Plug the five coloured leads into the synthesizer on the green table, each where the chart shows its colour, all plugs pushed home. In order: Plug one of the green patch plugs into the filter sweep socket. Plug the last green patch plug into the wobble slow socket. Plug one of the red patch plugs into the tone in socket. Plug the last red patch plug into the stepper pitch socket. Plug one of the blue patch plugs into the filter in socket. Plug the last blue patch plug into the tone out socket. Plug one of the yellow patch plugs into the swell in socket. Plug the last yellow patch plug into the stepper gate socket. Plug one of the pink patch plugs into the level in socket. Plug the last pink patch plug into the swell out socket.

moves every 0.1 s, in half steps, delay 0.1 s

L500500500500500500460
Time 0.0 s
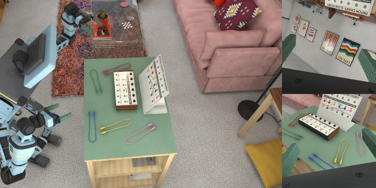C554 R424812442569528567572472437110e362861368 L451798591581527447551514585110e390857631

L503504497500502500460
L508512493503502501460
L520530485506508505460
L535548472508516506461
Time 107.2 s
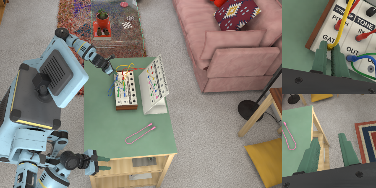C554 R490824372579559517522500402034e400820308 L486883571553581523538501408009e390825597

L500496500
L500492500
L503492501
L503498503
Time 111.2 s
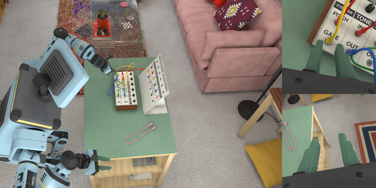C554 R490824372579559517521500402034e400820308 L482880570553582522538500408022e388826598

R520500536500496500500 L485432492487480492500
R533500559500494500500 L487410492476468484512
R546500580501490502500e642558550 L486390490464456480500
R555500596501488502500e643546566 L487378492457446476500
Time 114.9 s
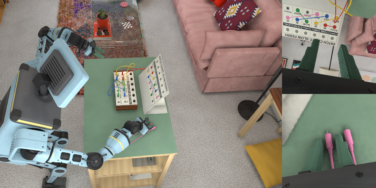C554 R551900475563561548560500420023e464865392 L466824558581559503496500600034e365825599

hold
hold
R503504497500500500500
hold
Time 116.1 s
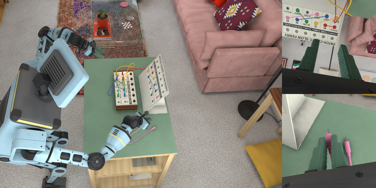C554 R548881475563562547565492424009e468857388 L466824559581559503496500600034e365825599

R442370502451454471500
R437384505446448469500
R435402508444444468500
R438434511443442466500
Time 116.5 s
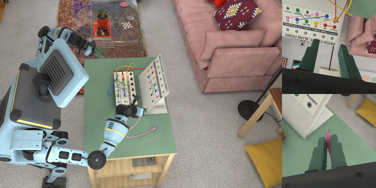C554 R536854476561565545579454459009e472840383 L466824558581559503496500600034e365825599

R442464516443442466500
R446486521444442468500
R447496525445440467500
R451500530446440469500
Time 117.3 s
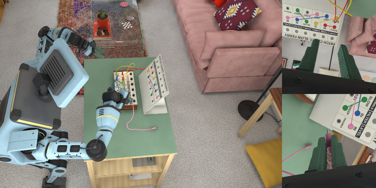C554 R514847487555572542530436571009e473819387 L466824559581559503496500600034e365825599

R463500549451436470500
R467502555451436470500
R469510556451436471500
R476532556456440474500
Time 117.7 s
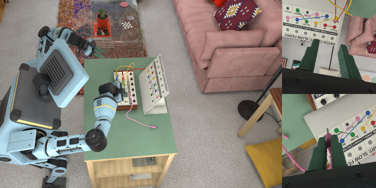C554 R506848498552576539477468592009e471812398 L466824558581559503496500600034e365825599

R481558552461444477500
R485582540471458482500
R491592526482474489500
R496592514492486494500
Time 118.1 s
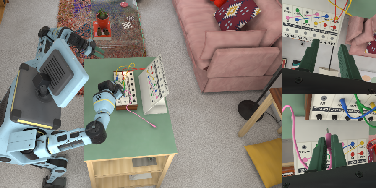C554 R502862508549578538442497582010e470813409 L466825559581559503496500600034e365825599

R499582504
R500558500
R500530500
R500512500
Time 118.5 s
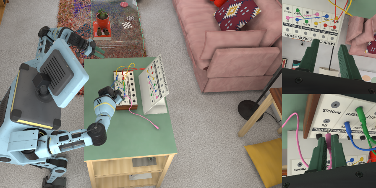C554 R502877509549578538439500579009e470822412 L466824558581559503496500600034e365825599

hold
hold
hold
hold
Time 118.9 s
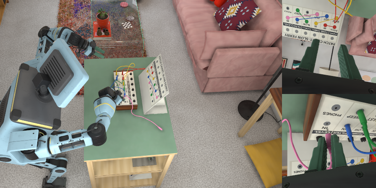C554 R502878509549578538439500579009e470823412 L466824558581559503496500600034e365825599

hold
hold
hold
R503502501
R506504505
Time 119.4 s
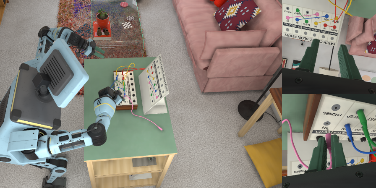C554 R502878509549578538439500579009e470823412 L466824558581559503496500600034e365825599

R511508507
R513510508
R509512508
R506514505
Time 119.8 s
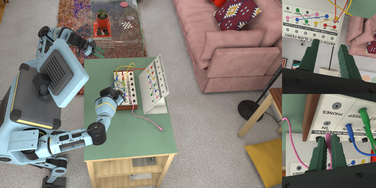C554 R504880511549578538439500579009e470824414 L466824559581559503496500600034e365825599

R503514503
R501514502
R500514500
R499512498
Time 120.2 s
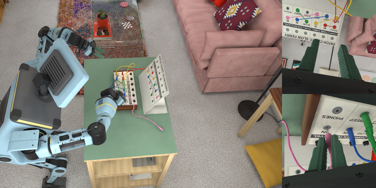C554 R505883511549578538439500579009e470826415 L466824559581559503496500600034e365825599

R499510498
R500510500
hold
hold
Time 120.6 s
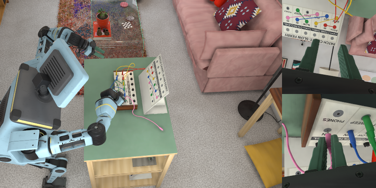C554 R505884511550578539439500579009e470827415 L466824558581559503496500600034e365825599

hold
R499512498
R499518498
R500522500
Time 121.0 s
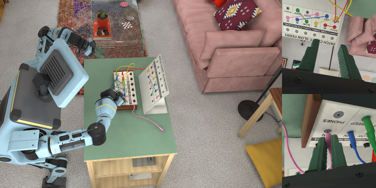C554 R505885511550578539439500579009e470827415 L466824558581559503496500600034e365825599

R500524500
R500526500
R499528498
R499522498
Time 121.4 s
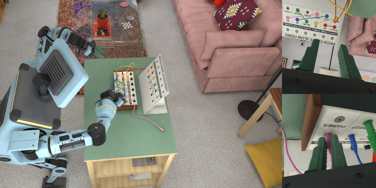C554 R505887511550577539439500579009e469828415 L466824558581559503496500600034e365825599

hold
hold
hold
R499512498
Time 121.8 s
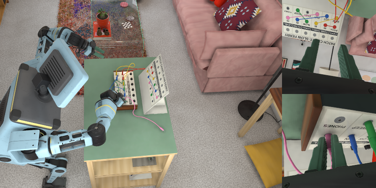C554 R505887511551577539439500579009e470829415 L466824558581559503496500600034e365825599

R499504498
hold
R497502499497500503513
hold
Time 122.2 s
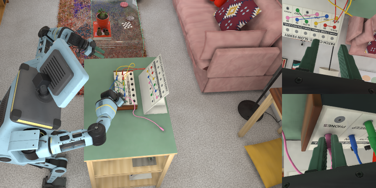C554 R505887511550578539439500579009e470828415 L466825559581559503496500600034e365825599

hold
R500500500500500500500
hold
hold
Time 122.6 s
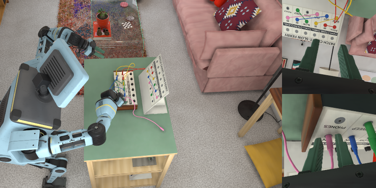C554 R505887511549578538439500579022e469828415 L466824558581559503496500600034e365825599

hold
R496492495
R491482492
R486472488
R481466485
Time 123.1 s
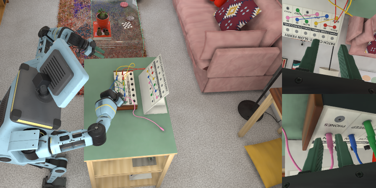C554 R504885510549578538439500579022e470827414 L466824558581559503496500600034e365825599

R483458485
R486452488
R490432488503502501500
R497412484503508503512
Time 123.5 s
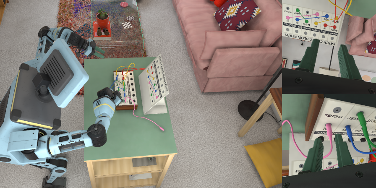C554 R500876507549578538439500579022e471821410 L466824558581559503496500600034e365825599

R505390469510518505500e497438470
R512376450518530509500
R518370423528544516500
R522374403536556520500
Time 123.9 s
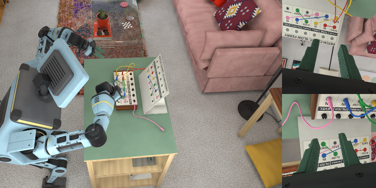C554 R501853500551577538450491586034e470809403 L466825559581559503496500600034e365826599

R522388390541564523500
R521408386543566522500
R518442385545566522500
R514472384547566523500
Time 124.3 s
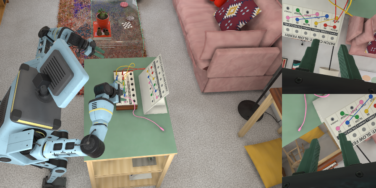C554 R505828478556575536496459591034e468801382 L466824558581559503496500600034e365825599

R510492386549566522500e481518399
R506498385550566520500
R502502386550566520500
R498504387550564520500
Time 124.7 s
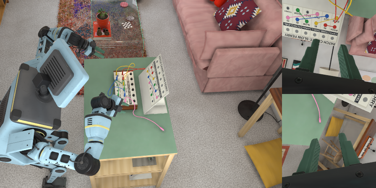C554 R507824452562571533544433560034e464805360 L466824558581559503496500600034e365825599

R494502387552562517500
R489500386552562517500e446530410
R485500387554562519500e436526411
R481500388555560516500e427526416
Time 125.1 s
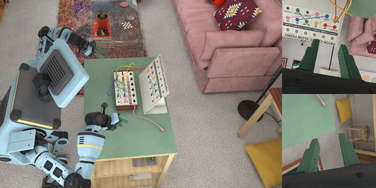C554 R505825427568567529569428504034e454813340 L466824558581559503496500600034e365825599

R480502389555560514500e420528418
R475500388555560514500e411524425
R471500388557558514500
R468500391559556513500
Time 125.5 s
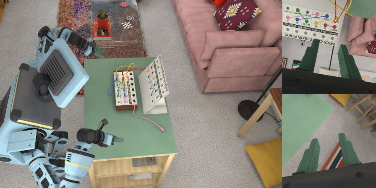C554 R501825403573564524564447445034e436818322 L466824558581559503496500600034e365825599

R464500394556554512500
R465500402551550509500
R469500422542542506500
R476500443533530504500
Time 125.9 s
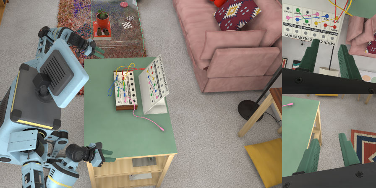C554 R493825380577560519536483408034e412823310 L466824558581559503496500600034e365825599

R487502464520518502500
R495502483509508501500
hold
R500500500
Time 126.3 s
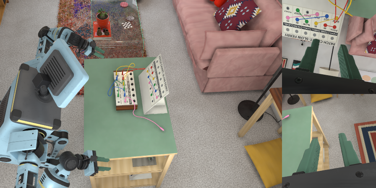C554 R489825371579559517521500402034e400824308 L466824558581559503496500600034e365825599

hold
hold
B499503502
B497509509
R499498503 B494516519
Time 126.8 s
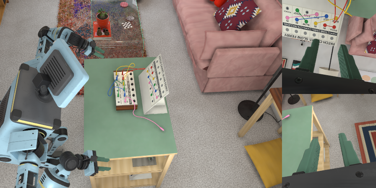C554 R489825373579559518522500402034e401824310 L464824560581559504495499600034e363825600

B491523528
B490528532
B490529532
B490526529
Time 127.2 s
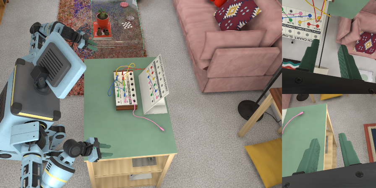C554 R490825393577559524530500405034e406824320 L450824578580559511487500599034e349825607

B492520524
B495512515
L503500497500500500500 B499505508
L503500497 B502506513
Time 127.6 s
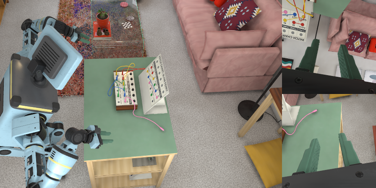C554 R489824409576559529536500407034e412824333 L438824591580559515481500598034e332825615

B505513529
B506522545
B507528554
B507529556
